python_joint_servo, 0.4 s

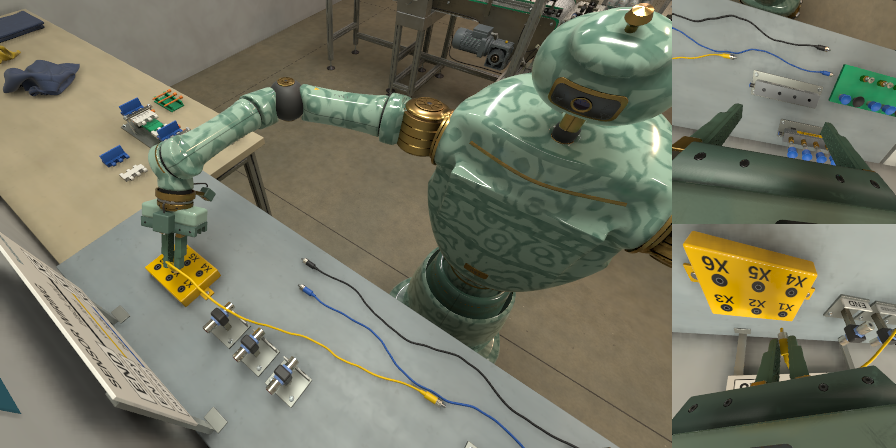R joints 111 75 -94 79 121 -68 -7, 620 -499 964, 57 21 -80, -43 90 -7, 13. L joints 136 37 -99 83 162 -131 95, 539 222 1113, 0 0 -100, 0 100 0, 110. Torso joints 223. Base. Camera 682 -21 1531, -47 -38 -79, -61 79 -2
right.servo_j([1.936, 1.301, -1.646, 1.375, 2.118, -1.184, -0.117])
right.gripper.move(0.013)
left.servo_j([2.374, 0.643, -1.726, 1.444, 2.834, -2.288, 1.653])
left.gripper.move(0.110)
torso.move(0.223)
base.move(0.000, 0.000, 0.000)

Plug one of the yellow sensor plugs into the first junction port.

right.servo_j([1.908, 1.318, -1.717, 1.403, 2.123, -0.934, -0.137])
right.gripper.move(0.000)
